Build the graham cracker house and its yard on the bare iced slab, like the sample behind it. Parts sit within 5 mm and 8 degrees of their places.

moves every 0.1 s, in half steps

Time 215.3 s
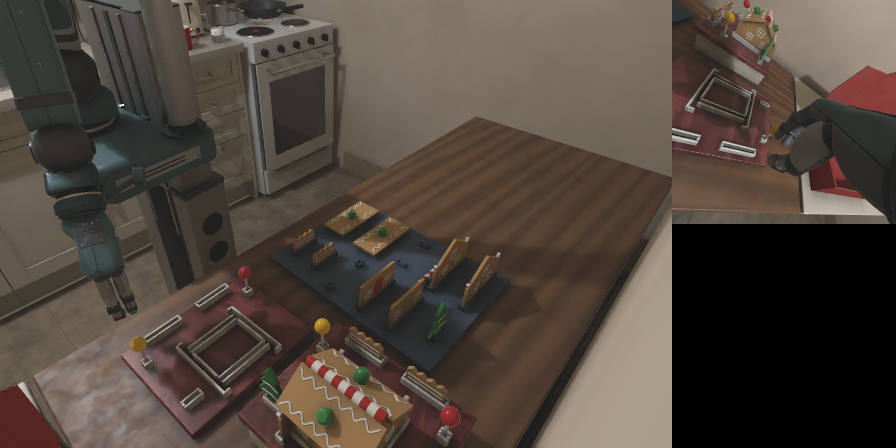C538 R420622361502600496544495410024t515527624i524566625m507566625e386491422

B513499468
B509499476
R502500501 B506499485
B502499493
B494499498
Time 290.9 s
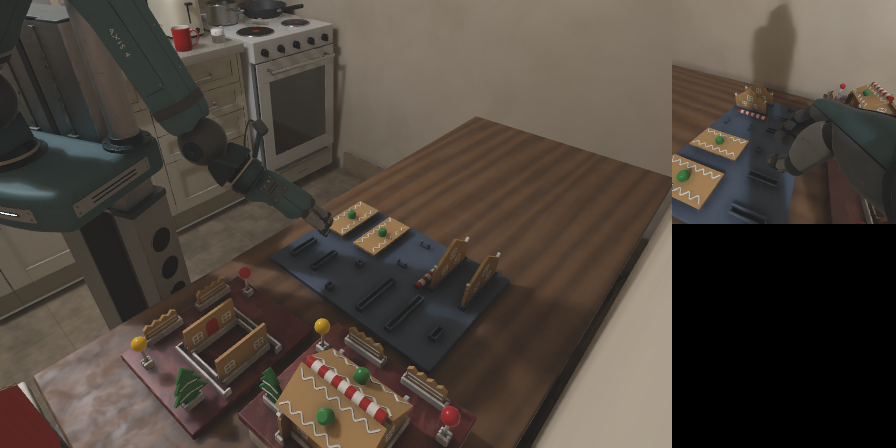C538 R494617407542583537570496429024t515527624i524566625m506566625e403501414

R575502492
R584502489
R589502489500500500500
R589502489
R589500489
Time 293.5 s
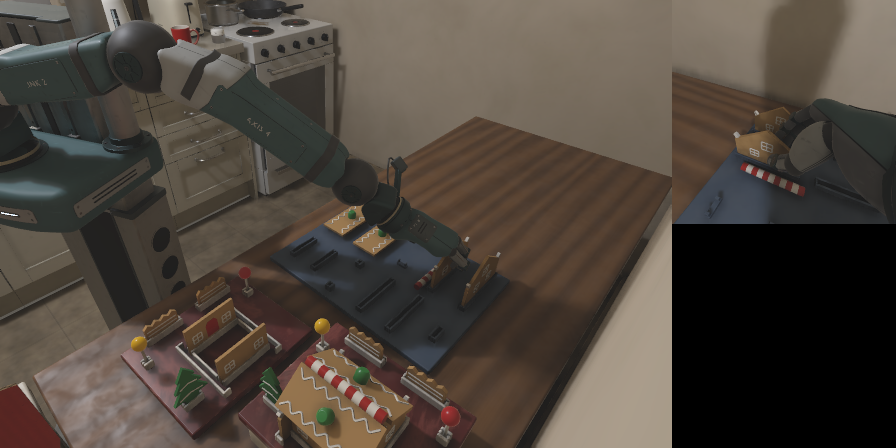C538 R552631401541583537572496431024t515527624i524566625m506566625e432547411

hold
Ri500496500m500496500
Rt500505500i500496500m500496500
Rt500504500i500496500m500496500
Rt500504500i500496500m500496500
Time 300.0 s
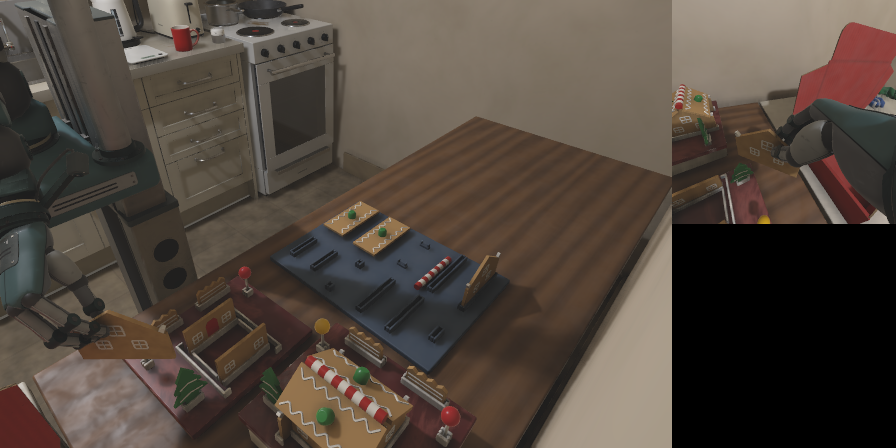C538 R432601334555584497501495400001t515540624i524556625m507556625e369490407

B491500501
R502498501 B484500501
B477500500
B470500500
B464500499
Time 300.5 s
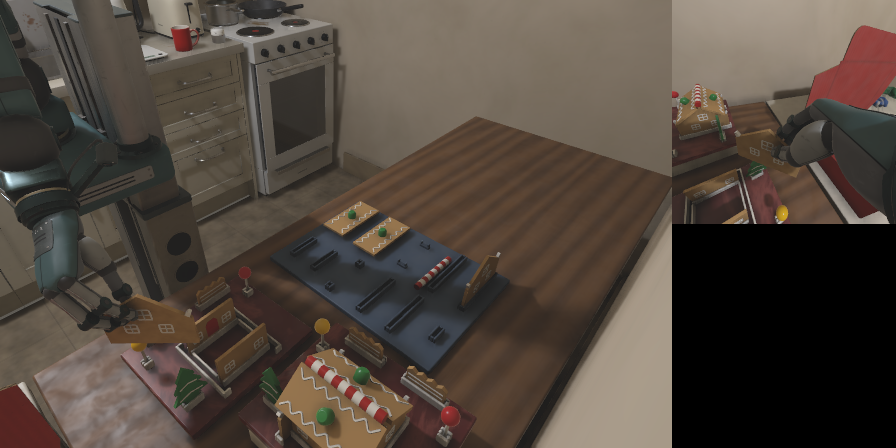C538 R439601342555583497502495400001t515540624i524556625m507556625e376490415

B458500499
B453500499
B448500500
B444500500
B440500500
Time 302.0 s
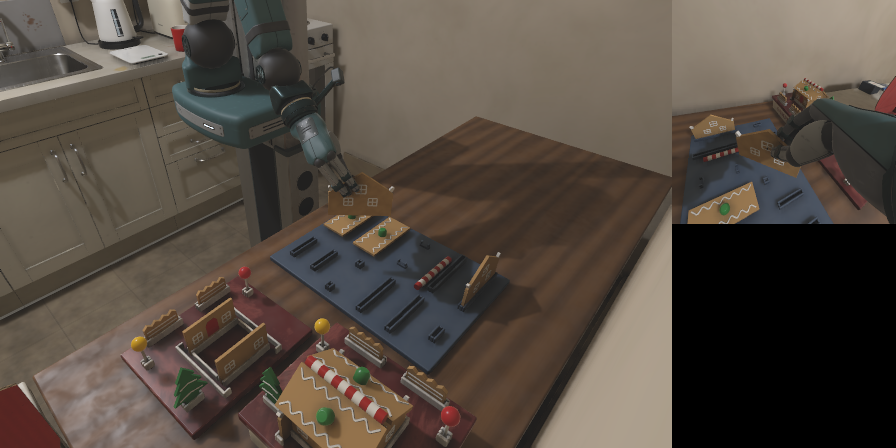C538 R510601416555584497501495400001t515540624i523556625m507556625e447490489

B437500499
B441500499
B445500500
B449500500
B454500500
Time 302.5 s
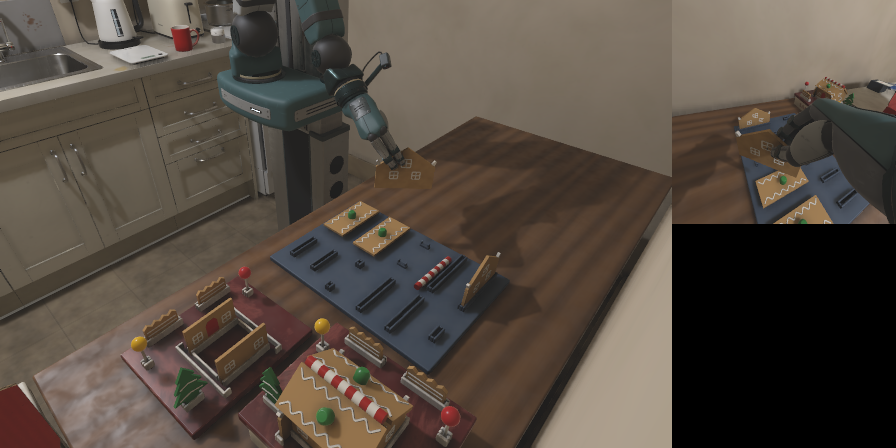C538 R532601439555584497501495400001t515540624i523556625m507556625e469490512

B460500500
B466500500
B472500499
B479500500
B485500500
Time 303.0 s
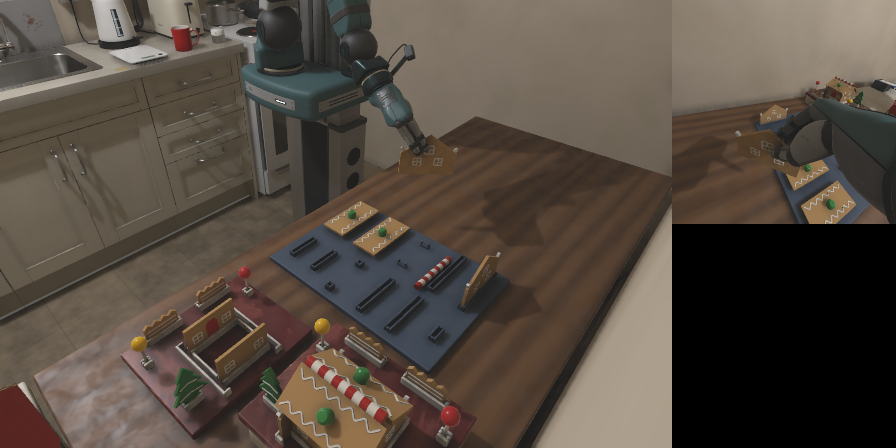C538 R544601452555584497501495400001t515540624i523556625m507556625e482490525

B492500500
hold
hold
R481500481500506500500
R462500463500512500500
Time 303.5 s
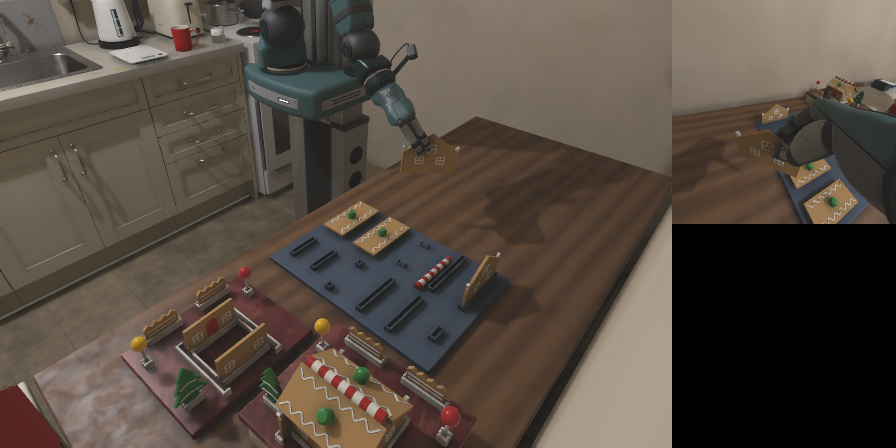C538 R544601452555583496499495400001t515540624i523556625m507556625e483490526

R443502444500516500500
R432502429500520500500
R425502423498522499500
R422502421497522501500
R420502421499520502500
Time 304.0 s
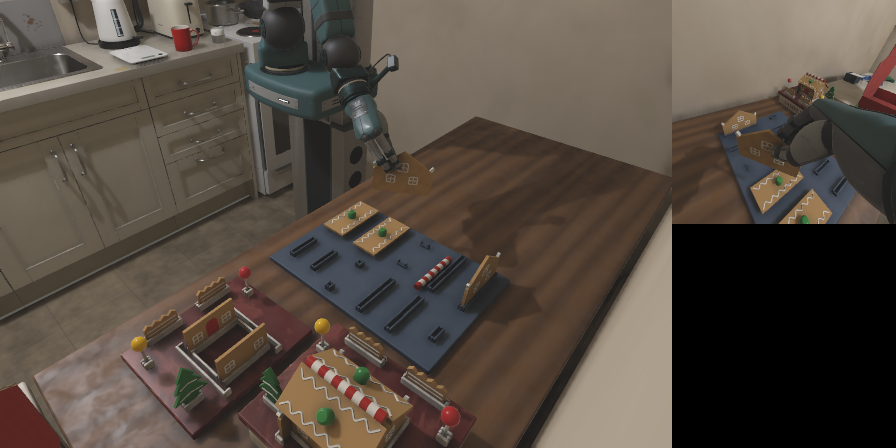C538 R526602433553583485481495402001t515540624i523556625m507556625e479492519

R420502421499520502500
R420502421497520501500
R419502423497520501500
R419500423499518502500
R420500421499518502500
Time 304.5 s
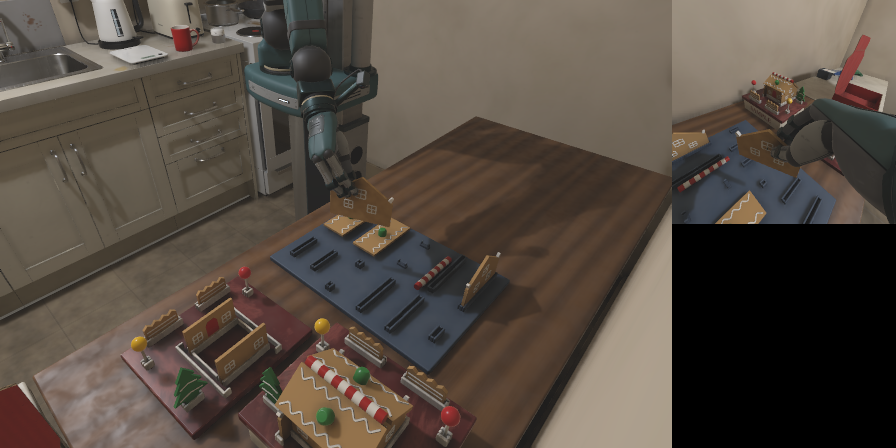C538 R508603413550584477466494406001t515540624i523556625m507556625e474496509

R420502421498518499500
R419502423498516499500
R419502423499514502500
R422502421497514501500
R422502421498514499500
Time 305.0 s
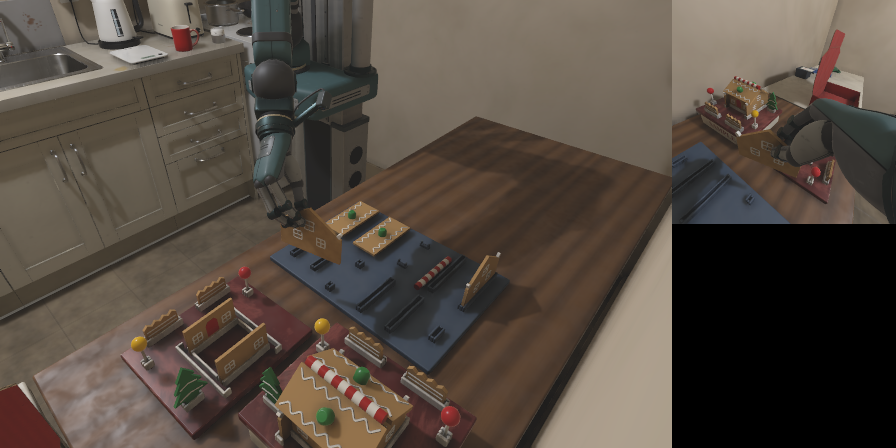C538 R485603389545584469451494413001t515540624i523556625m507556625e468504497

R421502423500514500500
R419500423497512501500
R421500423497512501500
R423502424499512502500
R423502424499510502500
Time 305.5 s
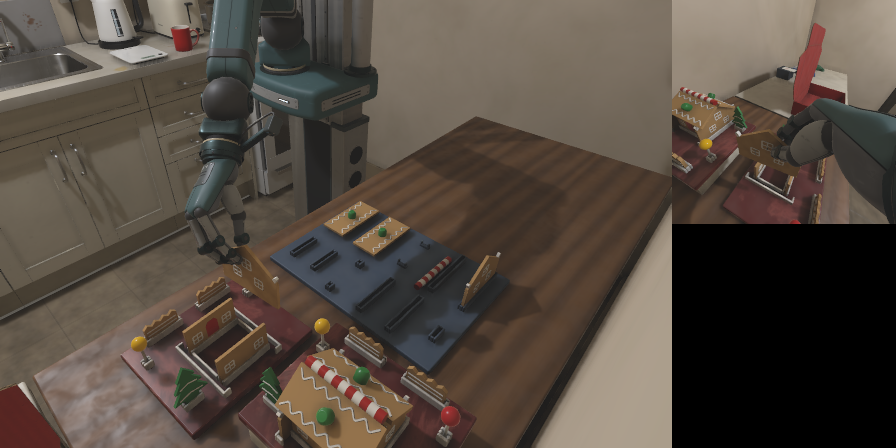C538 R464604367540584464441493419001t515540624i523556625m507556625e460516486

R423502424497510501500
R427502430497510501500
R447506447
R467510467498504499500
R484506486
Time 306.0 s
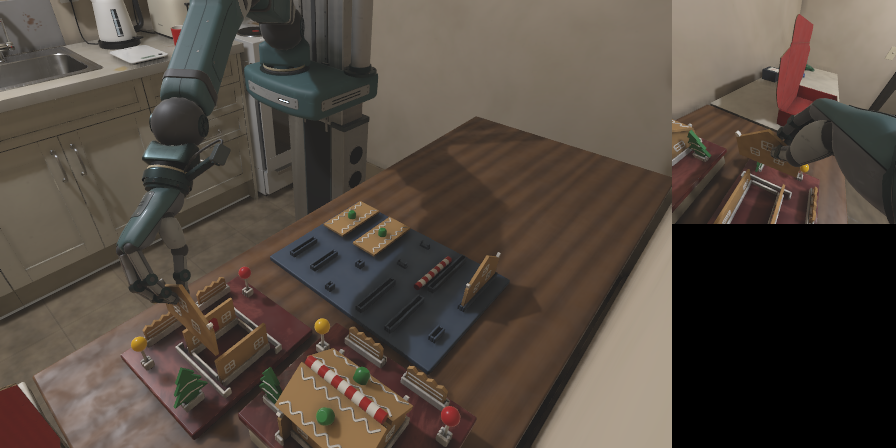C538 R448605351537584461436493424001t515540624i523556625m507556625e454532477

hold
hold
hold
R499516497504498501500
R499536497508498503500
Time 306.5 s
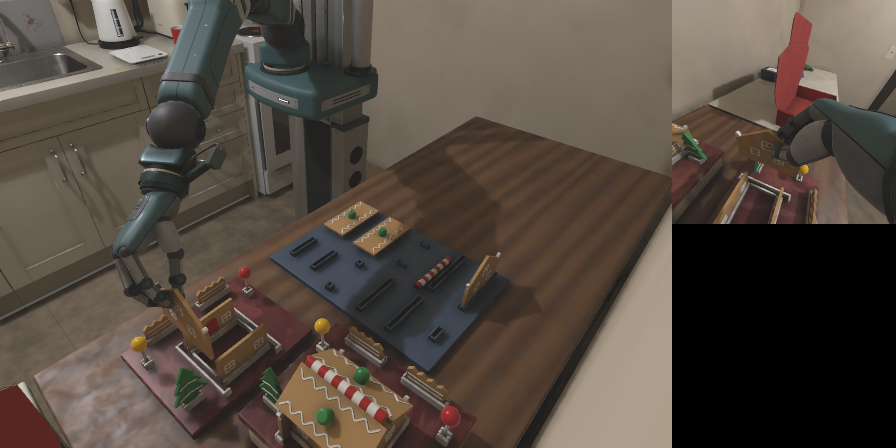C538 R447607351537585461436493424001t515540624i523556625m507556625e454534476

R499560497
R500572500
R503564503
R504544506
R502522505
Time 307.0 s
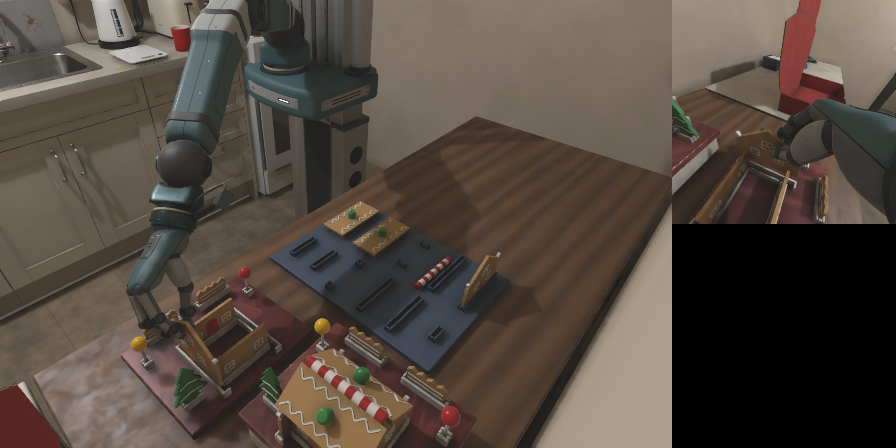C538 R448622350537585463436494423001t515540624i523556625m507556625e454542473

R501508503500500500500
R500500500
hold
Rt500510496i500495498m499495498
hold
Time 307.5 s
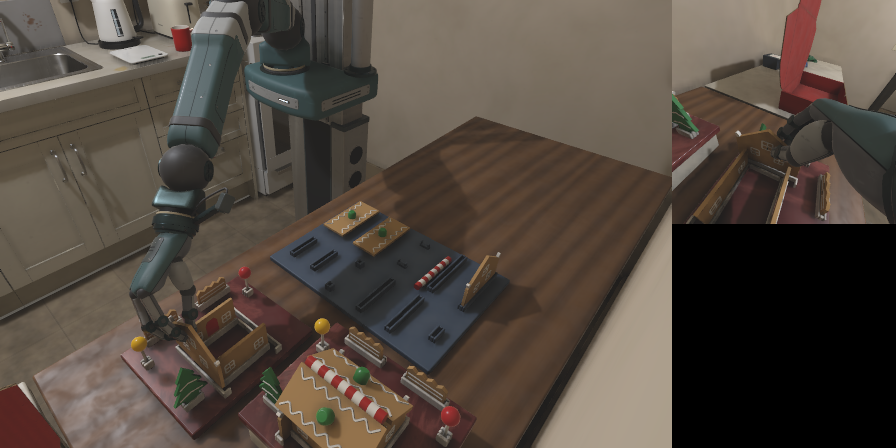C538 R448624351537586463436494423001t515540624i523556625m507556625e454543473

R499500502
R501502503
R501504503
hold
R500504500
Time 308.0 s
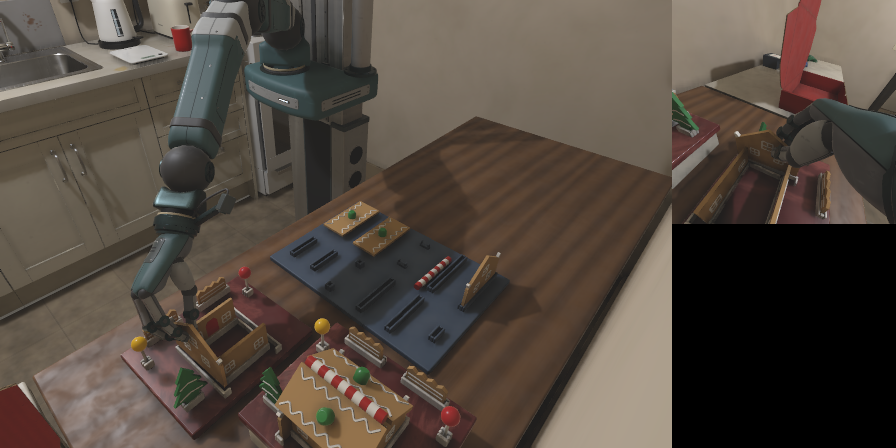C538 R448624351537585463436494423001t515540624i524556625m506556625e454543473

R500510500
R500514500
R500516500
R499512502
R502510501
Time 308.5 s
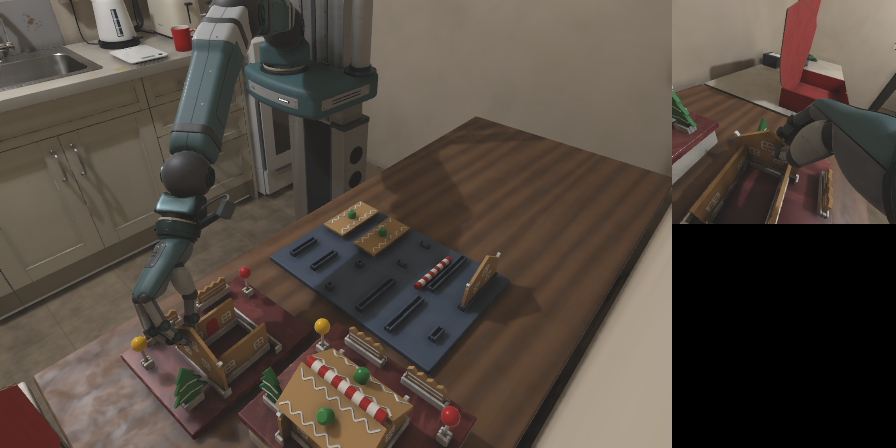C538 R448627351537585463436494423001t515540624i524556625m506556625e454544472

hold
hold
R502492501
R502480501
R500480500
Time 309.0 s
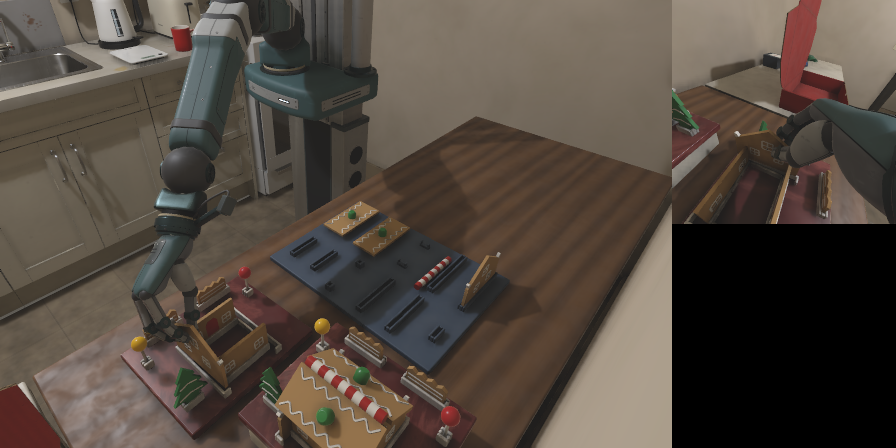C538 R448624351537585463436494423001t515540624i524556625m506556625e454543473

hold
hold
hold
R497506501499504496500
R494510504498506493500
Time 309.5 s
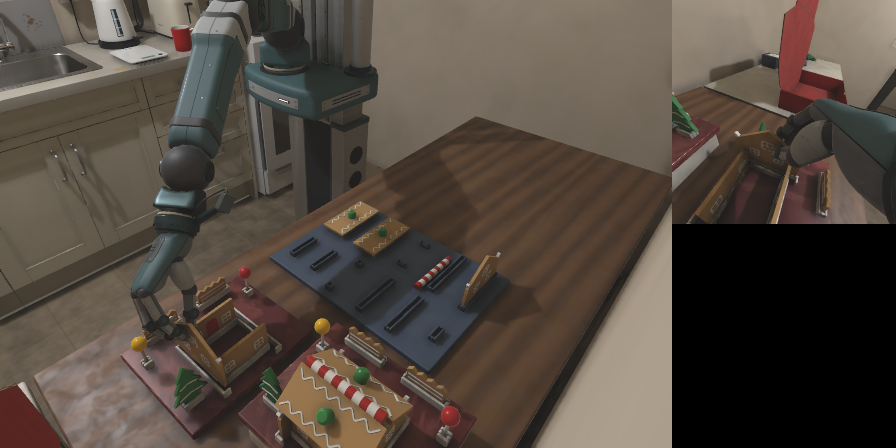C538 R448625352538585462435496424001t515540624i524556625m506556625e454543473

R497508503499504496500
R499502502
R499506502
R500510500
R500512500
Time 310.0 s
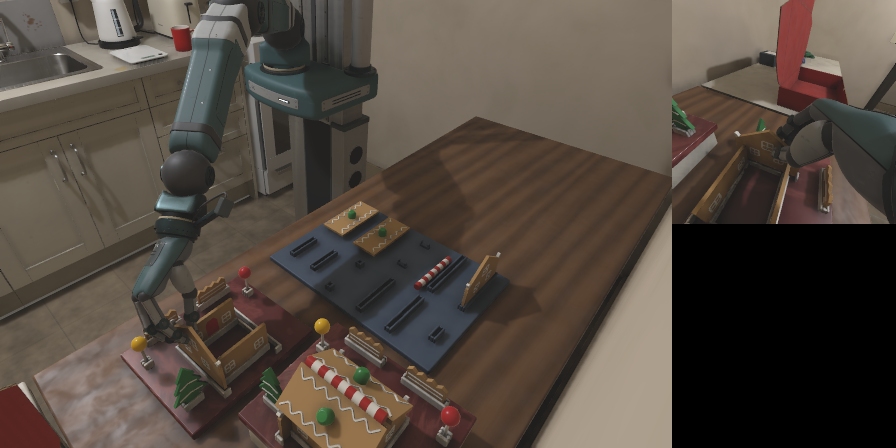C538 R448627352538584462434496425001t515540624i524556625m506556625e453543473

R500510500
hold
hold
hold
R500508500
R500514500t501507498i499496499m500496498
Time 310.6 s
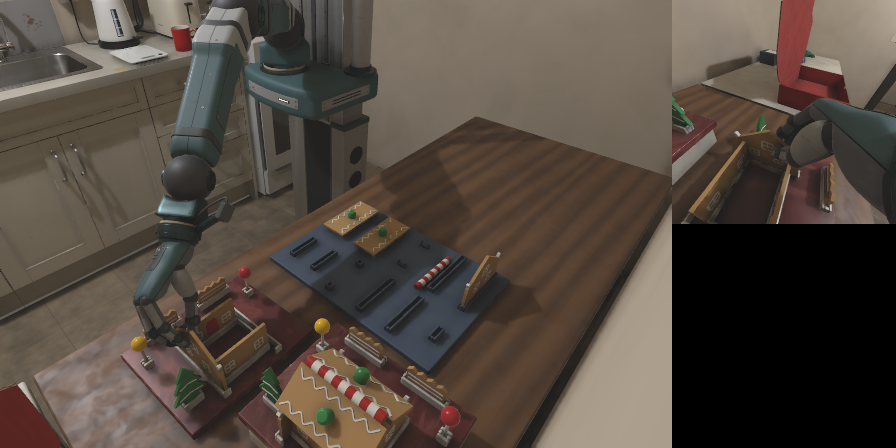C538 R448629352538584462434496425001t515540624i524556625m506556625e453545472

R500510500t500502499i500499499m500499499
Rt500499500i500501500m500501500
Rt500497500i500503500m500503500
Rt500495500i500505500m500505500
Rt500491500i500508500m500508500
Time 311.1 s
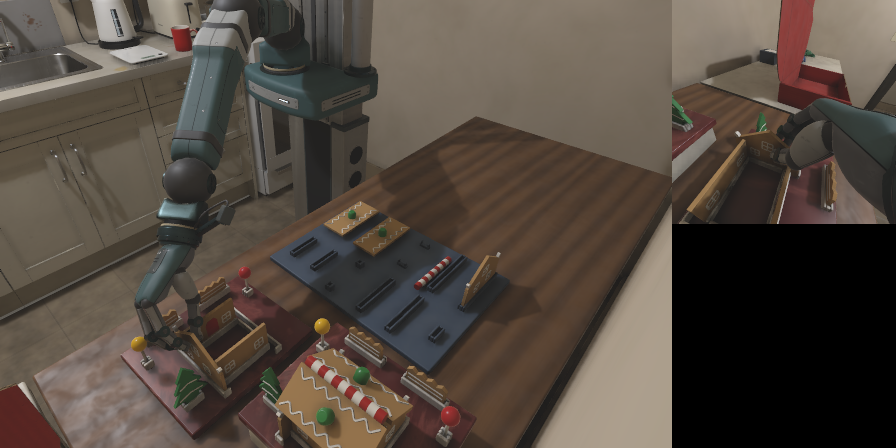C538 R448630352538584462434496425007t515537624i524558625m506559625e453546472

Rt500493500i500505500m500506500
hold
hold
hold
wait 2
R500478500
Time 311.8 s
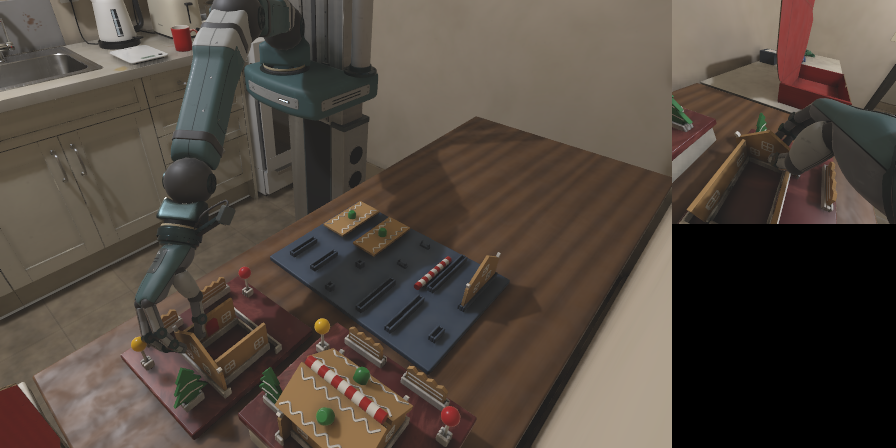C538 R448629352538584462434496425019t515530624i524564625m506565625e453546472

R500452500i500501500
R499426502
R499408502t500498500i500503500m500502500
R508400503500498500500
R521404507500496500500
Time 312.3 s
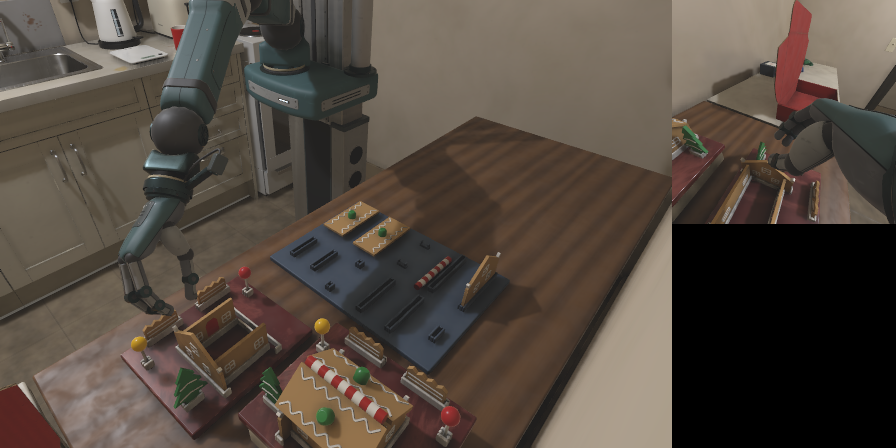C538 R449606352538584462434496425023t515528624i524566625m506566625e454533476

R552434521500492500500
R582468531500488500500
R599490537498486499500
R604498537498486499500
R603500539501486498500
